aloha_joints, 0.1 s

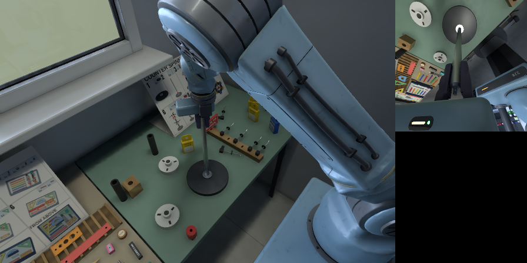R joints -41 40 -60 119 32 58 157, 491 -14 280, 0 0 -100, -63 -78 0, 15. Torso joints 574. Base. Camera 126 354 738, 54 -49 -69, -73 -68 -8
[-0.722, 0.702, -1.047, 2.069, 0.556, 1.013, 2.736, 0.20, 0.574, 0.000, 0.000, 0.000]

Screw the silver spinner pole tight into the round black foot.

[-0.722, 0.697, -1.041, 2.071, 0.563, 1.008, 2.728, 0.36, 0.574, 0.000, 0.000, 0.000]
